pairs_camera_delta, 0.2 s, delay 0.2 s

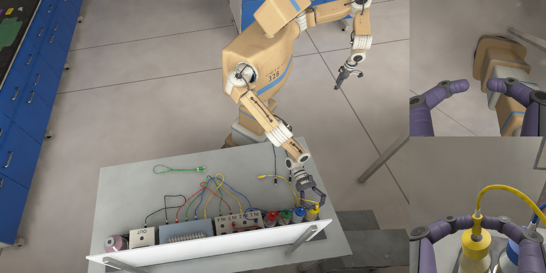R 506 325 1138, 28 84 -47, -96 27 -9, 6, tips 0 -12 129, 0 10 129. L 775 -301 1496, -3 51 86, -44 77 -47, 21, tips 0 19 130, 0 -19 131. Base. Camera 1312, -9 -55 -83

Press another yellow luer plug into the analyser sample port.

R: position x=+1 y=+6 z=+11 rotation rx=+0.1 ry=+0.0 rz=+0.0 grip=-6 thumb thumb_x=+0 thumb_y=+19 thumb_z=-13 index index_x=+0 index_y=-29 index_z=-22 | L: position x=+0 y=-1 z=+0 grip=+1 thumb thumb_x=+0 thumb_y=+0 thumb_z=+0 index index_x=+0 index_y=+0 index_z=+0 | base forward=+0 left=+0 turn_left=+0.0
